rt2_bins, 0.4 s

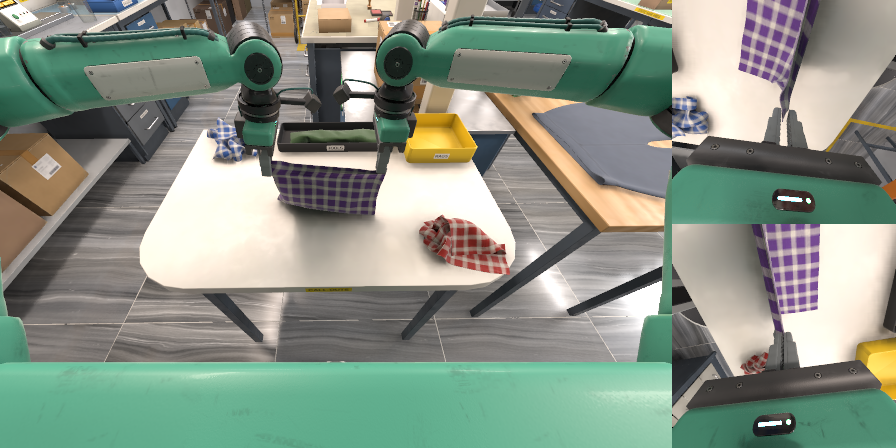R 555 -98 144, -1 1 -100, 100 0 -1, 2. L 549 148 144, 0 13 -99, -100 -5 -1, 10. Base. Head 0 52. Camera 131 0 488, 61 0 -79, 0 -100 0

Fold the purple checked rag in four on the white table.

0 127 128 129 128 128 128 255 126 128 123 125 123 171 241 128 128 128 128 128
